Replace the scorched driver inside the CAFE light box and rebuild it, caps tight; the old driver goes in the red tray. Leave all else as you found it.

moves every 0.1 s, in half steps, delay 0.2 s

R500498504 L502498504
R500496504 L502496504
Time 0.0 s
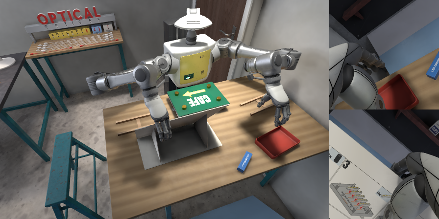C546 R497652371500600500539500408104t509490633i525612635m507613635r489613631e416639433 L617656387500600500462500592104t509510633i525388635m506387635r489387631e669636470

R502488502e504496494 L500490502e498494498
R502480502e504486494 L500480502e498484498
R500472504e502478496 L500472504e500476498
R500464504e502470496 L502464504e500468498
R500456504e504462496 L502458504e500462498
R502452504e504460494 L502452502e498456498
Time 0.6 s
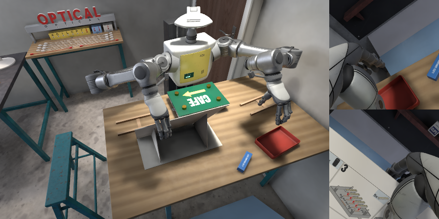C546 R497649371500600500539500408104t509490633i525612635m507613635r489613631e416636433 L617653387500600500462500592104t509510633i525388635m506387635r489387631e669632470

R502444502e506456492 L500444502e496452498
R500446502e506460492 L500446502e496454498
R500456504e504466494 L502458504e498462498
R500460504e502466496 L502460504e500464498
R500454504e504460496 L500454504e498460498
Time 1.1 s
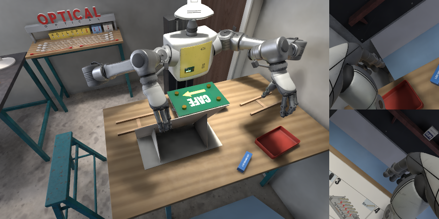C546 R497636371500600500539500408104t509490633i525612635m507613635r489613631e417624433 L617640387500600500462500592104t509510633i525388635m506387635r489387631e668620469

R500458504e504466494 L500460502e498464498
R500462504e504468494 L502464502e500466498
R502460502e502462496 L502460502e500462498
R502454502e504458496 L500454504e498458498
R500458504e504466494 L500458504e498464498
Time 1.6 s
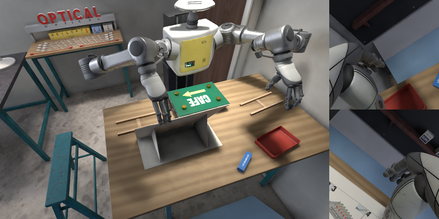C546 R497625371500600500539500408104t509490633i525612635m507613635r489613631e417614433 L617629387500600500462500592104t509510633i525388635m506387635r489387631e668610469

R500456504e504466494 L502458504e498462498
R500458502e504464494 L502458504e498462498
R500458504e504464494 L502458504e498462498
R502460504e502466496 L500460504e498462498
R502460504e504466494 L500460504e498464498
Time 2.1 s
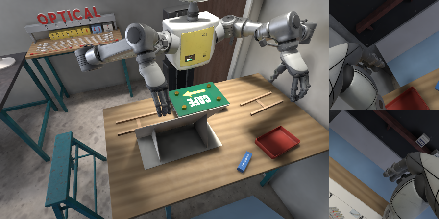C546 R497614371500600500539500408104t509490633i525612635m507613635r489613631e417602433 L617618387500600500462500592104t509510633i525388635m506387635r489387631e668598469

R500460504e504468494 L502460502e498464498
R500460504e504468494 L502462502e498466498
R500464504e502468496 L500466504e500468498
R500460504e504464494 L500460504e498464498
R502458504e504464494 L502458504e498462498
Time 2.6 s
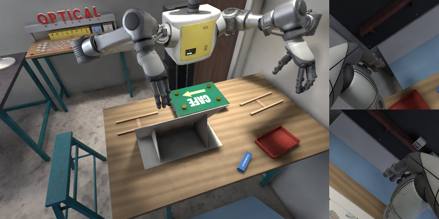C546 R497604371500600500539500408104t509490633i525612635m507613635r489613631e417592433 L617608387500600500462500592104t509510633i525388635m506387635r489387631e668588470

R502460504e504466494 L502460504e498464498
R502460502e504468494 L502462504e498464498
R500460502e504470494 L500462502e498466496
R500458504e504466494 L500458504e498464496
R500456504e502462496 L500456504e498460498
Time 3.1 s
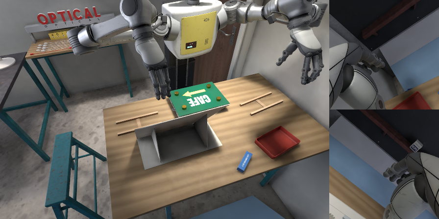C546 R497594371500600500539500408104t509490633i525612635m507613635r489613631e417582433 L617598387500600500462500592104t509510633i525388635m506387635r489387631e669578470

R500460504e504464496 L502460504e498462498
R500464504e504470494 L502464504e498468498
R502466504e502472494 L502468504e500470498
R502472504e500470498 L500474504e500472498
R500482504e500480498 L500482504e500480498
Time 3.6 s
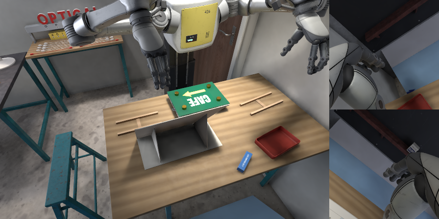C546 R497584371500600500539500408104t509490633i525612635m507613635r489613631e417572433 L617588387500600500462500592104t509510633i525388635m506387635r489387631e668568470

L502490504
hold
hold
hold
R502496504
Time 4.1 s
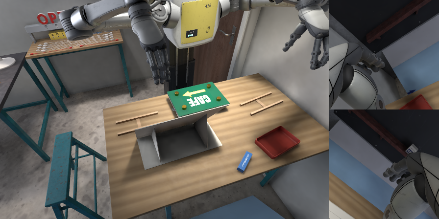C546 R497580371500600500539500408104t509490633i525612635m507613635r489613631e416567434 L617584387500600500462500592104t509510633i525388635m506387635r489387631e669563470

hold
E487494
E462482
E428466
E396450
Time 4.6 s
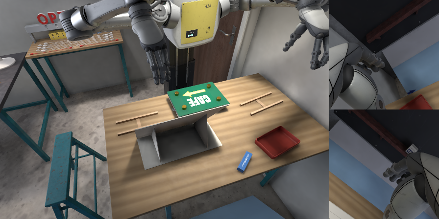C546 R497580371500600500539500408104t509490633i525612635m507613635r489613631e416567433 L617584387500600500462500592104t509510633i525388635m506387635r489387631e669563470

E373439
E364435
E370438
E390448
E422463
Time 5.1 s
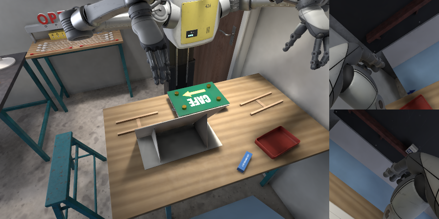C546 R497580371500600500539500408104t509490633i525612635m507613635r489613631e416567433 L617584387500600500462500592104t509510633i525388635m506387635r489387631e669563470

hold
hold
hold
hold
hold
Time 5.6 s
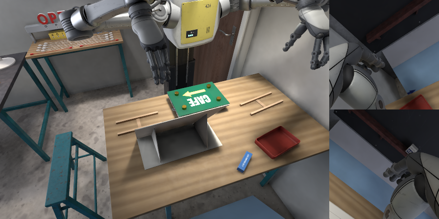C546 R497580371500600500539500408104t509490633i525612635m507613635r489613631e416567433 L617584387500600500462500592104t509510633i525388635m506387635r489387631e669563470

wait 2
B499499500
B493495501
B485490503
B477484504
B469478505
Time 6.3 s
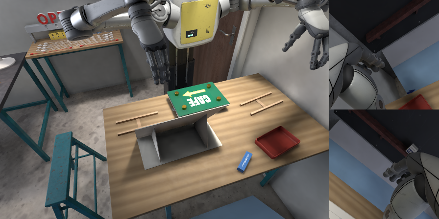C546 R497580371500600501539501408104t509490633i525612635m507613635r489613631e415567434 L617584388500600501461499592104t509510633i525388635m506387635r489387631e668563470

B462473506
B457469507
B452465508
B448462509
B446461509
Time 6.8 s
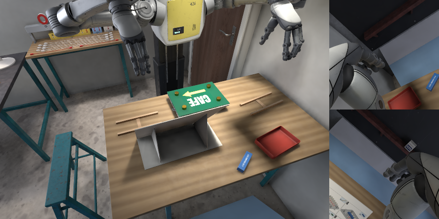C546 R479580383500600500541500409104t509490633i525612635m507613635r489613631e399566443 L599583403500600500459500591104t509510633i525388635m506387635r489387631e651563484

B444460509
B443459509
B445461509
B448462508
B452465508
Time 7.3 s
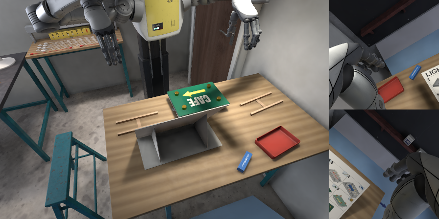C546 R453580400500600500544500410104t509490633i525612635m507613635r489613631e371567457 L572583424500600500456500590104t509510633i525388635m506387635r489387631e622563507

L506502499 B456468507
B462473506
B469478505
B475483504
B483488503
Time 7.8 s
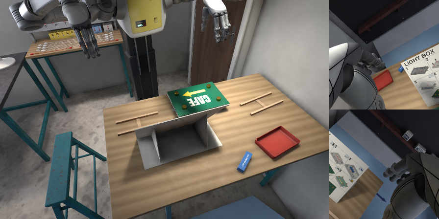C546 R431580413500600500546500411104t509490633i525612635m507613635r489613631e348567467 L550584440500600500454500589104t509510633i525388635m506387635r489387631e596563525

B492494502
hold
hold
hold
hold
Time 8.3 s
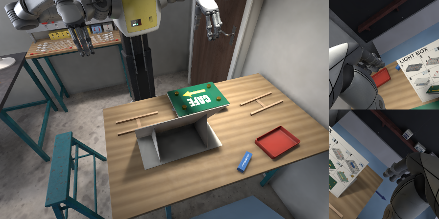C546 R427580416500600500547500412104t509490633i525612635m507613635r489613631e341567470 L545584443500600500453500588104t509510633i525388635m506387635r489387631e588563531

hold
hold
hold
hold
hold
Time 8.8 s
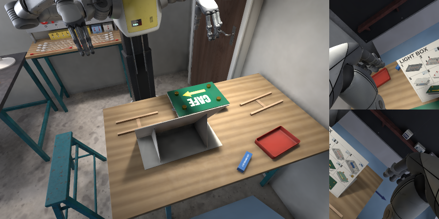C546 R426580416500600500547500412104t509490633i525612635m507613635r489613631e340567471 L544583444500600500453500588104t509510633i525388635m506387635r489387631e588563531

hold
E508500
E528502
E556504
E586506
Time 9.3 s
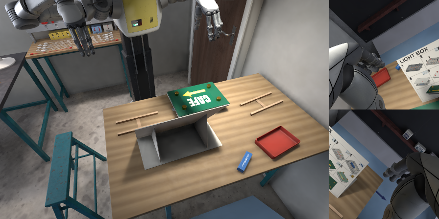C546 R427580416500600500547500412104t509490633i525612635m507613635r489613631e340567471 L545584444500600500453500588104t509510633i525388635m506387635r489387631e588563531

E614508
E637510
E655511
E665512
E667512
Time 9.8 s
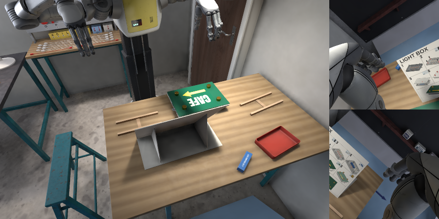C546 R427580416500600500547500412104t509490633i525612635m507613635r489613631e340567471 L545584443500600500453500588104t509510633i525388635m506387635r489387631e588563531

E660511
E647510
E626509
E600507
E569505
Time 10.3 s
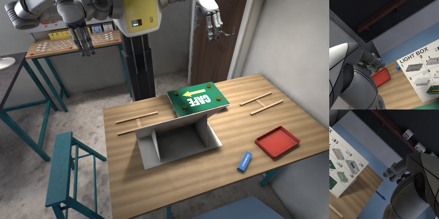C546 R427580416500600500547500412104t509490633i525612635m507613635r489613631e340567471 L545584444500600500453500588104t509510633i525388635m506387635r489387631e588563531

hold
hold
hold
hold
hold
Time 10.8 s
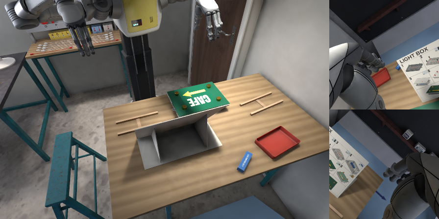C546 R427580416500600500547500412104t509490633i525612635m507613635r489613631e340567471 L545584444500600500453500588104t509510633i525388635m506387635r489387631e588563531

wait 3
Lr500505501
Lr499529498
Li501500500r499563474
Lr501562447
Lr505534447
Lr502509469
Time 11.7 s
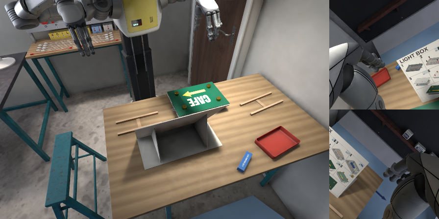C546 R427580416500600500547500412104t509490633i525612635m507613635r489613631e340567471 L545584444500600500453500588104t509510633i525388635m506387635r484437619e588563531

Lr499502490
Lr500501495
Lr500499496
Rr500495501
Rr499471498
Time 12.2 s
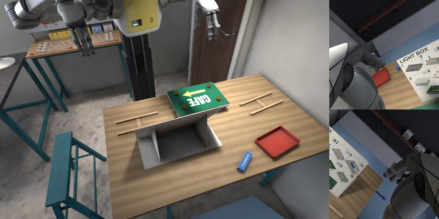C546 R427580416500600500547500412104t509490633i525612635m507613635r489613631e340567471 L545584444500600500453500588104t509510633i526388635m506387635r489457573e588563531

Ri501500500r499437474
Rr501438447
Rr505466447
Rr503493469
Rr499498490
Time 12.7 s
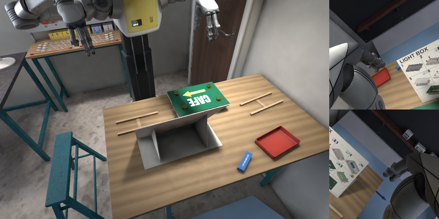C546 R427580416500600500547500412104t509490633i526612635m507613635r490545593e340567471 L545584444500600500453500588104t509510633i526388635m506387635r489456571e588563531

Rr500499495
Re509514489
Re519544473
Re533568459
Re543580453
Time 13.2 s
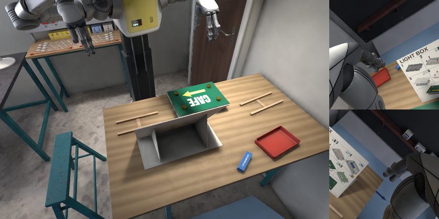C546 R427580416500600500547500412104t509490633i526612635m507613635r489543572e340567471 L545584444500600500453500588104t509510633i526388635m506387635r489456571e588563531

Re550584454
Re556574457
Re563572459
Re564562463
hold
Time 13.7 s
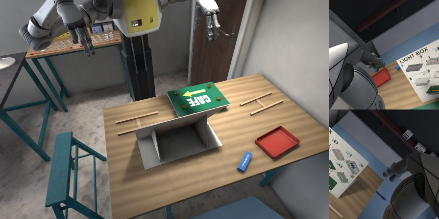C546 R427580416501600500547500412104t509490633i526612635m507613635r489543572e350587461 L545584443500600500453500588104t509510633i526388635m506387635r489456571e588563531

hold
hold
R515514507500502500500t500503501i500499501m500499500e500500500 L506512506500508500500t500497501i500502501m500501500
R532532510500504500500t501506501i500495501m500495500e493494504 L513530504500516500500t501494501i500505501m500505500
R554550515499506501500t501509501i500492501m500492500e483480508 L523552503500524500500t501491501i500508501m500508500
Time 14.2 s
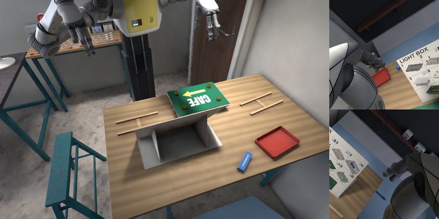C546 R427580416500600500547500412104t509490633i526612635m507613635r489543572e358594456 L545584444500600500454500589104t509510633i526388635m506387635r489456571e588563531

R566564517500508500500t502510500i500491500m500490500e484470507 L531564503499530501500t502490500i500509500m500510500
R573574518500510500500t502509499m500490500e496478499 L532572505499534501500t502491499m500510500
R573576518499510499500t501509500m500489500e524508485 L532574505499536501500t501491500m500511500
R573576518499508499500t501509500i500497499m500489500 L531574503500536500500t501491500i500502498m500511500
R575576517500508497500t502510500i500494499m500489500 L530574502500536500500t502490500i500506499m500511500
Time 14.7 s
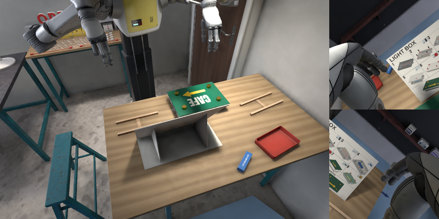C546 R443597419499600500540501408080t511504634i526600636m506600635r489543572e355589457 L551600444500600500478500598080t511496634i526401636m506400635r489456571e595573538

R575578517500510497500t502510500i500491500m500489500 L531574503499536501500t502490500i500509500m500511500
R573576518499510499500t502510500i500490500m500489500 L532574505499536501500t502490500i500510500m500511500
R575576520500508500500t502510500i500489500m500489500 L532574505499536501500t502490500i500511500m500511500
R575576520500508500500t501509500i500489500m500489500 L531574503499536501500t501491500i500511500m500511500
R573576518500510500500t501509500i500489500m500495500 L531574503500534500500t501491500i500511500m500505500
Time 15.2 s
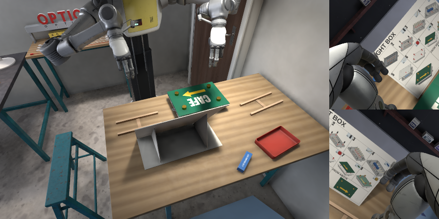C546 R462618423500600500532500405051t513518634i526589636m506582635r489543572e370602451 L559620444500600500512500599051t513482634i526411635m506418635r489456571e600585547

R572576517499510499500t500502500i500489500m500496500 L531572503500534500500t500498500i500511500m500504500
R572576517499508499500t500502500i500495500 L528572503500536500500t500498500i500505500
R570578518499508499500t500499500 L528574503500536500500t500501500i500501500m500501500
R570576515500510500500t501514497i499494498m500493498r500500498 L530572502499536499500t501486497i499505499m500507498r500500498
R570576515500510500500t500501500i500498500m501500500r500500499e572540508 L530572502497536500500t500499500i500502500m500501500r500501500
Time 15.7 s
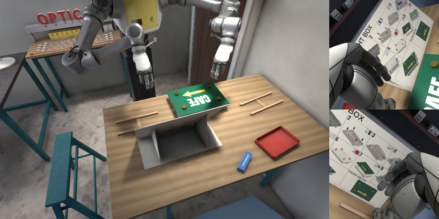C546 R482639427500600500524500403032t515526634i526575636m506574635r489543572e390617450 L568641444500600501544500590032t515474634i526425635m506426635r489456571e601594551

R572576517499510499500t500503500i500497500m500499500e571536512 L528572503499536501500t500497500i500502500m500502500r500501500
R570576518499508499500t499495502i501502501m500503501r500500501 L528574503500536500500t499505501m500497501r500500501
R572576517499508499500i500501500 L530572502500536497500
R570576515499510499500t500498500 L528574503500536497500
R569576514499510499500 L527572502499536499500
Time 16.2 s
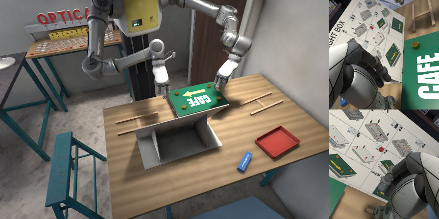C546 R502660431499600500516500401026t515530634i526572635m507572635r489543571e409628453 L576661444499600500571501570026t515470634i525428635m506428635r489457571e597603548

R565574515499508499500e567524527 L525570500500536500500
R548564512499508499500e552518522 L518562502501530499500
R531554506499506499500 L510552502500524497500
R514546503500504497500 L503540503500520497500
R503538503500504497500 L497532503500516497500
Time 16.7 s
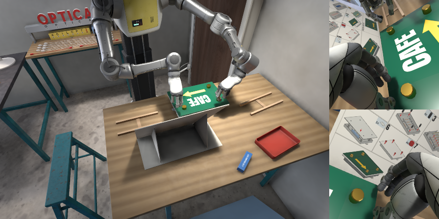C546 R519679434499600500507500400028t515528634i525573635m507573635r489543571e427636460 L583680444499600500589501546028t515472634i525428635m506427635r489457571e587610536

R497522503 L496518501
R497506500500502500500 L497504503
L499496504499500499500
hold
L497498503500500500500
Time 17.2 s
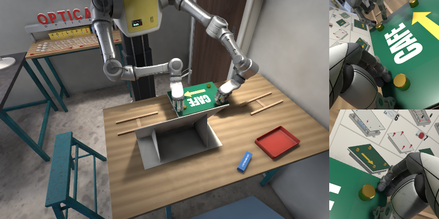C546 R520686435500600500505500400028t515528634i525573635m507573635r489543571e429640463 L584686444500600500593500537028t515472634i525428635m506427635r489457571e580612529

hold
hold
hold
R497498503
L496494507
R496496504 L494492508
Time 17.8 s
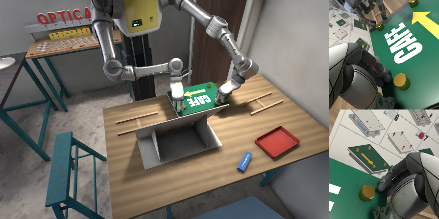C546 R520686434500600500505500400028t515528634i525573635m507573635r489543571e429639463 L584687444500600500593500537028t515472634i525428635m506427635r489457571e580612529

hold
hold
hold
R502502523 L475498502
R512504541 L455500505e506506509
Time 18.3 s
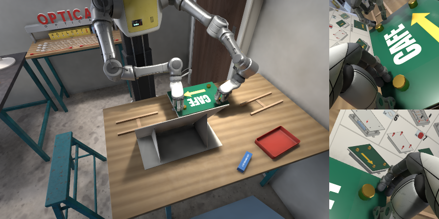C546 R520686435500600500505500400028t515528634i525573635m507573635r489543571e429640463 L584686445500600500593500537028t515472634i525428635m506427635r489457571e581612530

R528502537 L457500522e519508526
R544498522 L470498538
R558496514i501492499 L477500553
R561494511i502487498e555482505 L481500563t502486499
R550494496i500484498e544478499 L496498557t504478499
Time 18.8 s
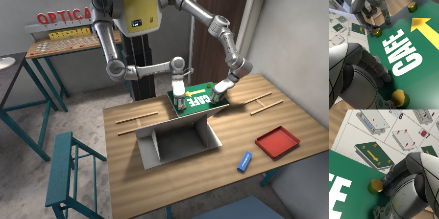C546 R523687439499600500503500400033t515528634i523583636m507573635r489543571e434641466 L576686446501600499593499537040t513484635i525428635m506427635r489457571e586614537

R532496472i500492499m501486497e531476495 L519496540t504480498
R506498452i500501500m501487496 L538498522t501495499
R484500449m500496499 L545500504t500502500
R465500464i500504500m500501500 L540498481t499505501
R455498485m500503501 L530496465
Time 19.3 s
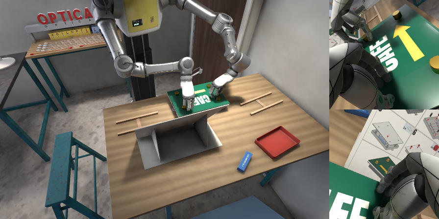C546 R534686435499600500505500400026t515528634i525569635m507571635r489543571e443636466 L580686459500600499593500537023t516466633i525428635m506427635r489457571e593615549

R441500491i500501501 L528496451m498509498
R436500495t502510499 L518498447t500501500m496519496
R453502512t502514499 L498496443m497523494
R474502534e476510501 L478498454i495514498m499514496
R496498551t500501500 L461496482i498509498m501500500
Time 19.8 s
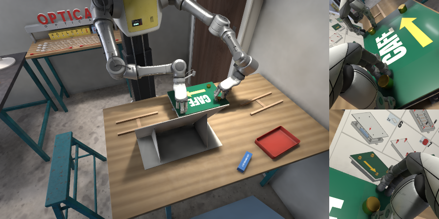C546 R523686431500600500504500400032t514524634i525573636m507573635r489543571e432638463 L585687451499600500593501536037t515471634i530415637m507421637r489457571e584613535

R510496557t500498500 L453494506i500501500m501495502e510504513
R528496543 L459494526
R542496523 L468496539i501498501m500497501
R556496512i501491498 L475500549
R561496508i501484497 L481500558t503485498
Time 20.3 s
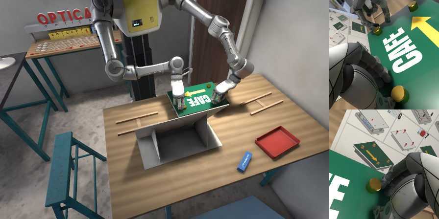C546 R522687440499600499504499400032t515529634i524581637m507573635r489543571e432641465 L578686445501600499593500537031t514475635i525428635m507428635r489457571e584613534

R551496495i500483497m501497500 L496496554t504478498
R534498472m501486497 L518496541t504480497
R506498455i501501500m500488497e509478486 L539498523t501495500
R485498450i500504501m500496499 L547500502t500503501
R464500463m500501500 L540498478
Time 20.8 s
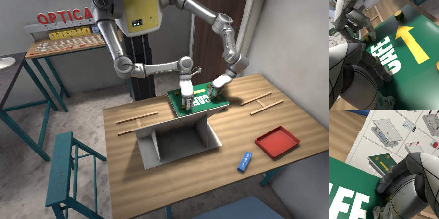C546 R534687437499600500505500400027t515529634i525568634m507575636r489543571e443638467 L577686458500600499593500537025t516468633i526427636m507427635r489457571e593615548

R454498481i500502501 L529498464
R441500491 L526496452t500502500m497508499
R439500495t502510499 L518500447m496519496
R456500512t502514499 L498498446m497522495
R474502534t501507499e476510501 L478498457i495514497
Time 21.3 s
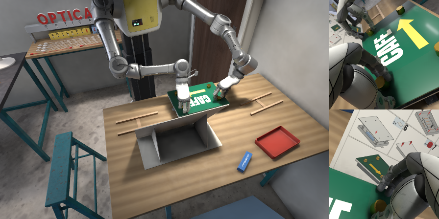C546 R526686431500600500504500400038t513518635i526573635m507572635r489543571e435637463 L585686454498600500593502536038t515471634i529423636m509411638r489457571e587614539

R496498551t500501500 L461496482i497509498m500499500
R510496557t500498500 L453494504i499501499m501496501e507504510
R528496543 L459494526i500498501m501495502
R543496525 L468496539
R558498514i501491498 L477500551
